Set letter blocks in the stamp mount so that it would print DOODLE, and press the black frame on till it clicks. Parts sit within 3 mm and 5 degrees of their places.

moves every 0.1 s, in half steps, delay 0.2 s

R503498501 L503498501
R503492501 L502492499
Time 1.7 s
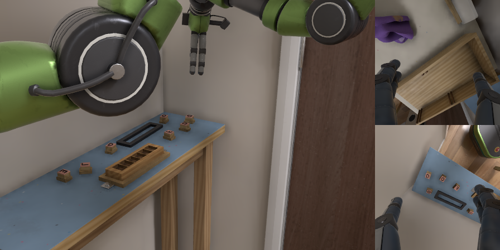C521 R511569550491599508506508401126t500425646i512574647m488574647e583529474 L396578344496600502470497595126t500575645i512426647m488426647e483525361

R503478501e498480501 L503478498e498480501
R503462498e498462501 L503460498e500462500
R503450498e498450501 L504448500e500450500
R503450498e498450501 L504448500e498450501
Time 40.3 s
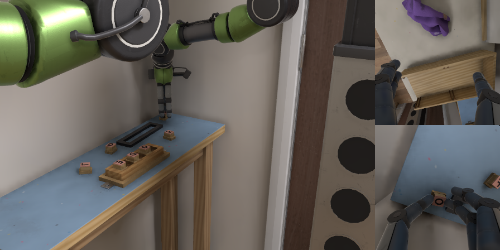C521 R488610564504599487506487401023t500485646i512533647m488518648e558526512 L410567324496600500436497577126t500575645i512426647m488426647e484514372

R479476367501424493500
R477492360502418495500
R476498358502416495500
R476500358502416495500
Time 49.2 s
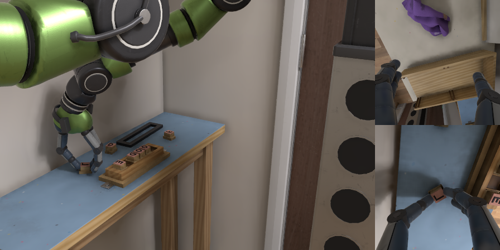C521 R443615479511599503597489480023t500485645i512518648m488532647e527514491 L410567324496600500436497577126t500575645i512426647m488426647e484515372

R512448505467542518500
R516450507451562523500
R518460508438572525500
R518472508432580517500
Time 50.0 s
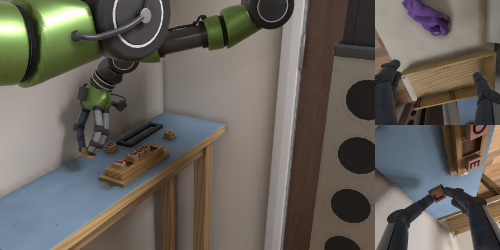C521 R446603479479586453568478430022t500486645i512518648m488532647e550525500 L410567324496600500436497577126t500575645i512426647m488426647e484514372

R522488502452584451500
R522488502462586443500
R523490501472588440500
R525490500479590441500
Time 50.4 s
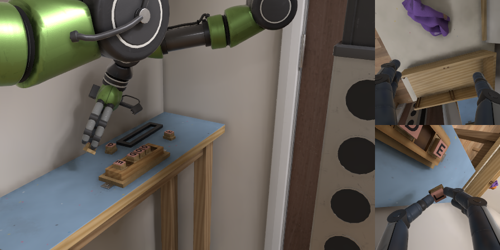C521 R449601479468573440515441421022t500486645i512518648m488532647e553526501 L410567324496600500436497577126t500575645i512426647m488426647e484514372

R524492498483592445500
R528492496486596450500
R530494497490600457500
R532496496492602465500
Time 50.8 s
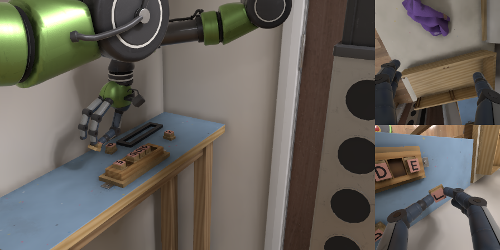C521 R453600479462577449451437440022t500486645i512518648m488532647e550525501 L410567324496600500436497577126t500575645i512426647m488426647e484514372

R533498498493604472500
R533500498491606475500
R533500498490608478500
R531500499490606474500
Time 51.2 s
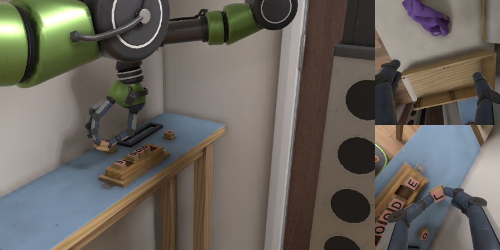C521 R458599478453584473414449489022t500486645i512518648m488532647e553526500 L410567324496600500436497577126t500575645i512426647m488426647e484514372

R530500497491602464500
R530502497497594449500
R529506498504582436500
R529520498506562440500
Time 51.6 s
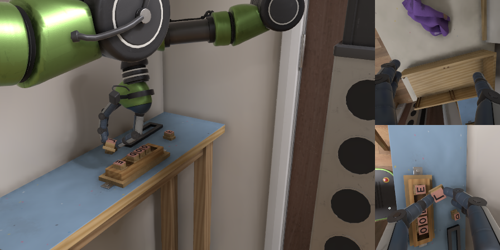C521 R464600478461592498419467549022t500486645i512518648m488532647e556526500 L410567324496600500436497577126t500575645i512426647m488426647e484514372

R530534500507544450500
R525532500504524470500
R514520501
R508510502501502497500
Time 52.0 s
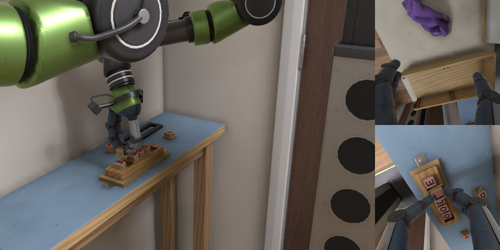C521 R469604478497599510436490576022t500486645i512518648m488532647e543523498 L410567324496600500436497577126t500575645i512426647m488426647e484514372

hold
hold
hold
hold
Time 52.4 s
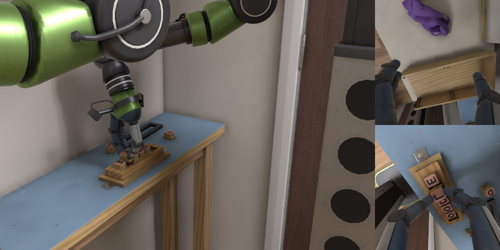C521 R470606478500599511437492577022t500486645i512518648m488532647e540522497 L410567324496600500436497577126t500575645i512426647m488426647e484515372

hold
R503500501498500501500
R502502499496500500500
R502506499494500501500
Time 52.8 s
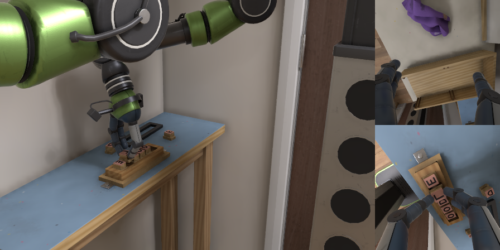C521 R470606478500599511437492577022t500486645i512518648m488532647e540522497 L410567324496600500436497577126t500575645i512426647m488426647e484514372

R502506499
R502506499
R500504500497500504500
R501504502497500511500
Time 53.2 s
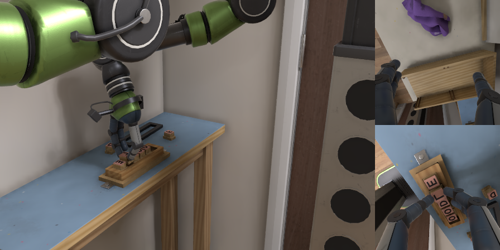C521 R470607478500600508437494578022t500486645i512518648m488532647e540521498 L410567324496600500436497577126t500575645i512426647m488426647e484514372

R506506503494500517500
R508506502493500520500
R508508502494500515500
R505508502496500509500
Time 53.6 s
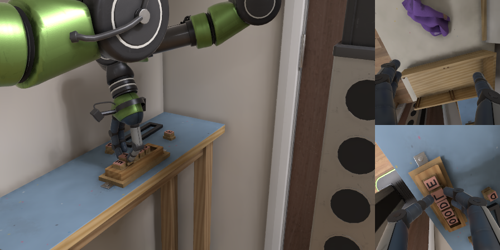C521 R470608478493600505438491578022t500486644i512518648m488532647e543523498 L410567324496600500436497577126t500575645i512426647m488426647e484514372

hold
hold
R503498501
hold
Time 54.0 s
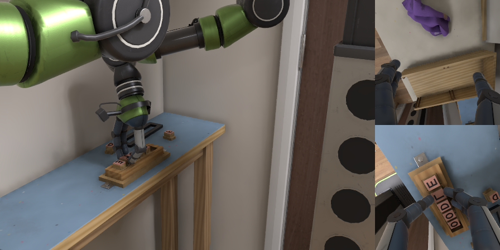C521 R470610478488599503438490578022t500486644i512518648m488532647e548524499 L410567324496600500436497577126t500575645i512426647m488426647e484514372

hold
Rt500499501i500495499
R503498501t500499500i500499500
Rt500499500i500502500m500502500
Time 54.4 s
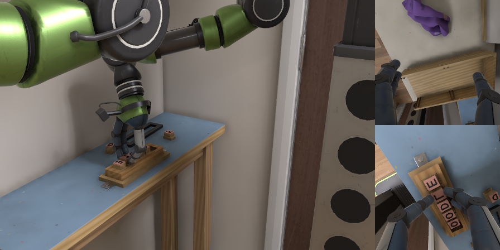C521 R470610478488599503438490578022t500486644i512518648m488532647e548524499 L410567324496600500436497577126t500575645i512426647m488426647e484514372

Rt500498499i500503500m500503500
Rt500497499i500504499m500505500
Rt500488500i500511499m500508500
Rt500485501i500513498m500509500
